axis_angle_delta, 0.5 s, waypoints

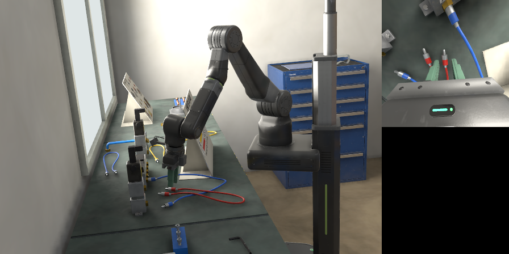R 396 444 38, 16 -1 -99, -6 -100 0, 30. Base. Camera -164 1883 678, 30 -92 -27, -95 -29 -8

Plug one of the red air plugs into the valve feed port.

position: 0.0 0.0 -2.4; rotation: 0.89 -0.42 0.17 0.1
base: 0.0 0.0 0.0
